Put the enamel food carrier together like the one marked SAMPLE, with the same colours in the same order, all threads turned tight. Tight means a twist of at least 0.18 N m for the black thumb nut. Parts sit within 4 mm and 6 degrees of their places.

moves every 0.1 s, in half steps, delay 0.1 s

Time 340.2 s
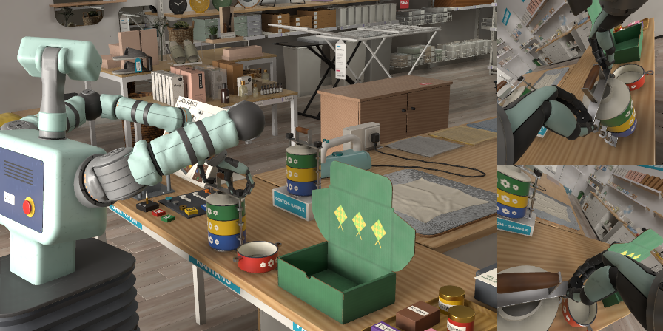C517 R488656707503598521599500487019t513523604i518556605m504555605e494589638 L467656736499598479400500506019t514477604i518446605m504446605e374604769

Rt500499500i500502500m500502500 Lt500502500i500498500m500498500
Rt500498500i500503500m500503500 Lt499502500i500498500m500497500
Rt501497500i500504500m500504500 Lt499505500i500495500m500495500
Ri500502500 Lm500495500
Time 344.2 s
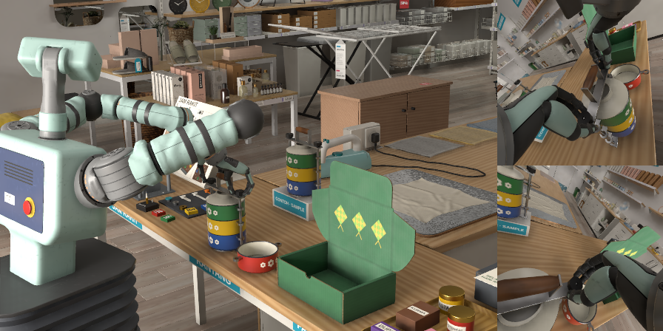C517 R488656707503598521599500484022t511522604i518557605m503555605e494589639 L467656736498598479400500509022t514480605i518444605m503446606e375604769

Ri500503500 Lt499503500m500494500
Rm500503500
R499496498500490500500t501499500i500501500 L497496497500490500500t499500500
R497496497500460500500m500501500 L494496499500460500500
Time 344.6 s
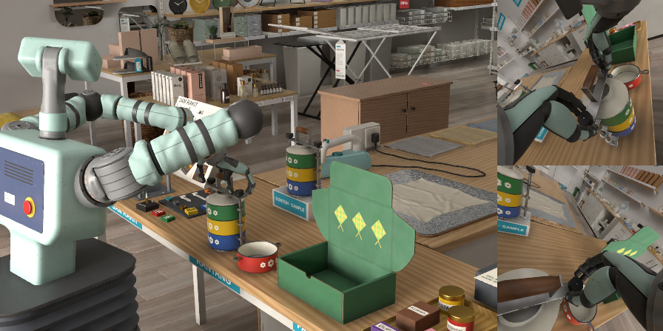C517 R488656707503598520599500483029t512518604i518560605m503560605e494589639 L467656736498598479400500509031t513483605i518440605m503439606e374604769

R497498497500430500500 L494498499500432502500
R499498496500414500500 L495496495500416502500
R501498494500406500500 L496496493500406500500
R503496497500398500500 L497496495502398500500
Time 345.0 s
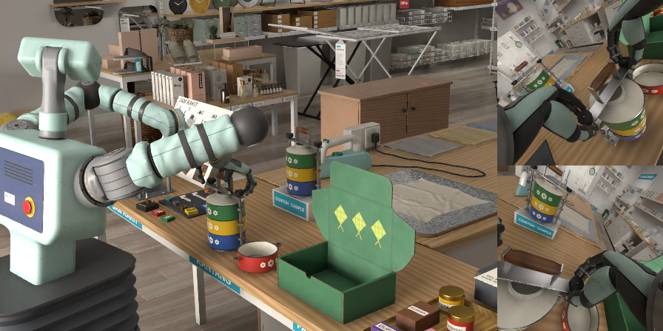C517 R488656707494598519596500529030t512518604i518561605m503561605e497591626 L467656736507598480406499465032t513483605i518439605m503439606e376593766

R502498500500394500500t500502500i500498500m500499500 L499498498502392500500t500498500i500501500m501501500e571448425
R501498502501402502500t501504500 L500498500502402500500t500494499i500503499m501502499
R501496502503418503500t500502500i500499500 L500496500502418500500t500497500i500502500m500502500
R499494504504450501500t500505500i500495500m500496500 L498496500502450500500t500495500i500505500m500505500
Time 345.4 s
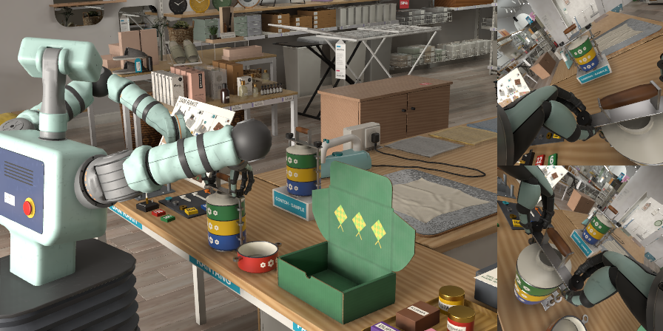C517 R488656707482598508548501588028t513519604i518560605m503560605e497594612 L467656736519598490457499410029t513481605i518440605m504440605e388582752

Rt500504500m500496500 L496496499500482500500t500496500
Rt500504500i500495500m500495500 L494496500500496500500t500498500i500505500m500505500
Rt500499500i499500500m500495500 Lt500499500
Rt501500500i500499500m500498500 Lt500495498i500502499m500501499
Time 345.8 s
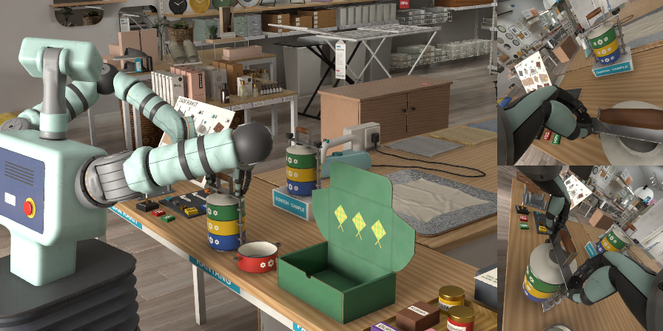C517 R488656707480598506528500596021t512522605i518556606m503556605e497595611 L467656736520598495478500402022t513479605i518445605m504444605e393580746

Rt501505499i500496499m501500500 Lt500490498i499504499m500501499
Rt501510498i500493498m501500499 Lt500488497i499505499m500502499
R496496499500502500500t501509498i500494498 L496496499500502500500
R496496499500516500500m500498499 L496496499500516500500t500489497i500506498m500504499
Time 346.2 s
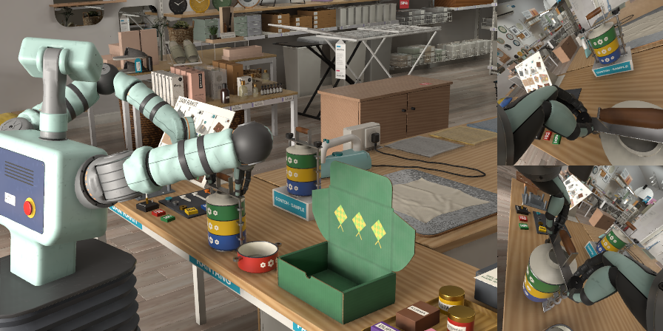C517 R488656707480598506528500596019t512524604i518556605m504556605e497595611 L467656736520598496478500402019t513477604i517446605m503445605e393580745

R496496499500534500500m500497499 L496498501500534500500
R494496499498552500500i499493498 L495498503498552500500
R494496499499564498500t502508498 L496496501498564500500
R496496499500570498500t502509498i499492498 L496496501498570500500
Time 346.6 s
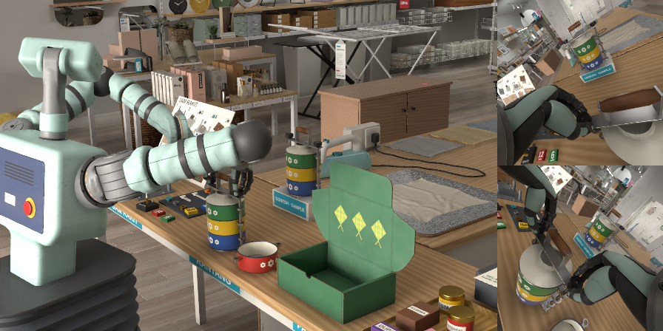C517 R488656707483598511556501583019t512524604i518556605m504555605e497594611 L467656736517598489450500414018t514476604i518447605m503445605e388583752

R496496499502570499500t502510497m500497499e501490544 L498498501500572500500e458534551
R496496499500570498500 L498498501500570500500
R496496499500572500500t502511497 L498496501498570500500
R496496501500572500500 L497498503498572500500
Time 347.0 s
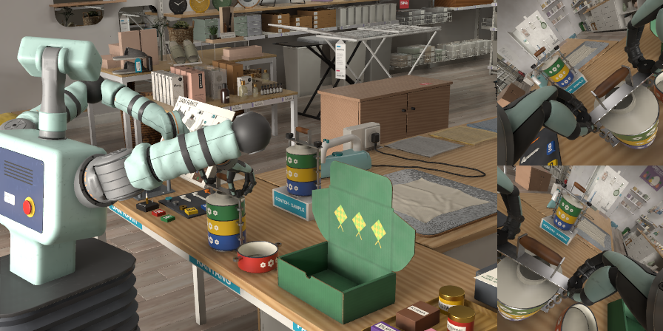C517 R488656707491598519591500542019t512524604i518555605m504555605e497592620 L467656736509598482413499451018t514476604i518446605m503445605e379590763

R496496501500568500500 L497498503499570498500
R496496499500560500500 L500496502499560498500t497490497
R498496500498548500500t502509498i499494499 L500496500498548500500t498492498i500505499
R498496500498530500500t501503500i500498500m500499500 L498498500498532500500t499497500i500502500m500501500
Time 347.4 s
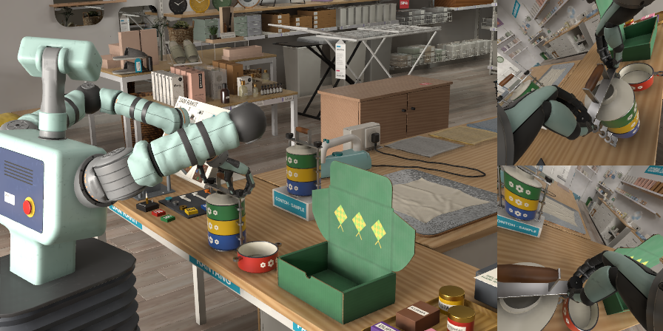C517 R488656707501598521600500495019t512524604i518555605m504554605e495590634 L467656736500598480400499498018t514476604i518446605m503445605e375598768

R499496498500514500500t500499500i500501500m500501500 L498498500498516500500t500501500i500499500m500499500
R499496498500506500500t500499500i500501500 L498498500500506500500t500501500i500499500
Rt500499500i500502500m500502500 Lt500502500i500498500m500498500
Rt500498500i500503500m500503500 Lt500502500i500498500m500497500
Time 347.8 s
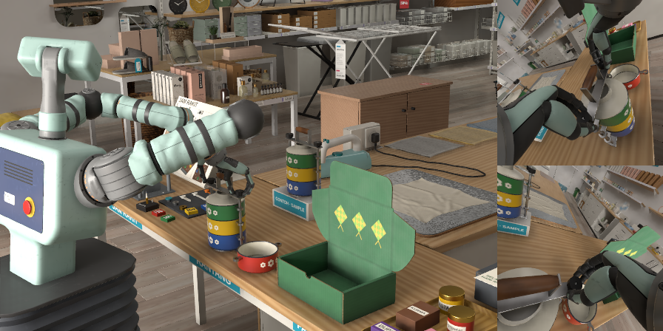C517 R488656707503598521599500484022t511521605i518556605m504555605e494589639 L467656736498598479400500509021t515478605i518445605m503444605e375603768

R498498500t501497500i500504500m500504500 Lt500504500i500496500m500495500
L499496498
Rm500502500 Lt499502500i500497500
R499496498500490500500m500502501 L497496497500490500500
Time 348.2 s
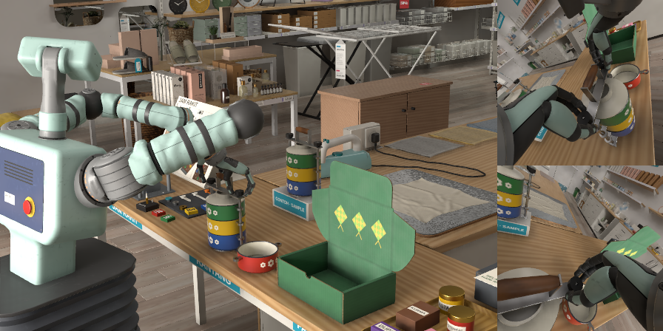C517 R488656707503598521599500484028t512519605i518560606m504559605e494589639 L467656736498598479400500509029t515481605i518441605m503440605e375603768

R499496498500460500500t500499500 L494498499500462500500t498501500i500498500
R498498500500432500500m500501500 L494496500500432500500
R499498498500414500500 L495496497502414500500
R501498496500406500500i500501500 L497496495500406500500
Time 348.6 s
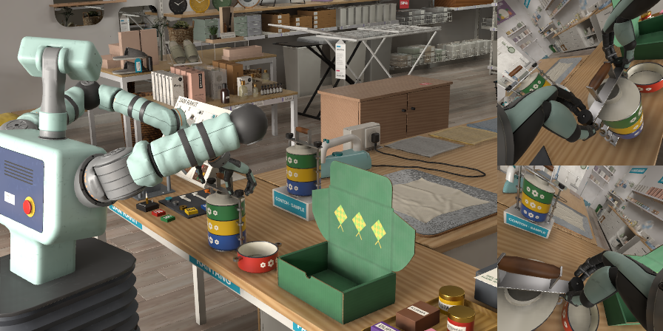C517 R488656708496598520598500521030t512518605i518560606m504561605e496590631 L466656737505598480404499473031t513482605i518439605m503439605e375595767

R502498499500398500500 L499496496500398500500
R500498500500392502500t501502500i500499500m500499500 L499496498502392500500t500498500i499502500m500502500e571452425
R502498500501402502500t501505499i500496499 L500496500502402500500t500496500m500501500
R501496502504418501500t500502500i500498500 L500496500502418500500t500498500m500502500
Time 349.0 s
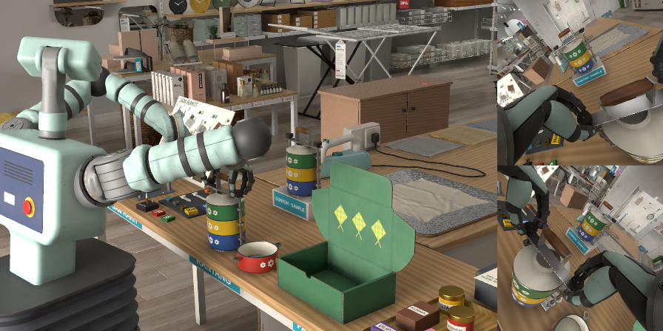C517 R488656707483598510555501583029t512518605i518561606m504560605e497594614 L467656736518598489450499413029t513482605i518440605m503440605e385583755

R499494506502450500500t500505500i500495500m500496500 L498496500502450500500t500495500i500505500m500505500
R497494505502484500500m500496500 L496496499502482500500t499500500i500505500
Rt500504500i500495500m500496500 L494498500500496500500t500501500i500505500m500505500
Rt500499500i500495500m500496500 Lt500499500i500501500m500501500
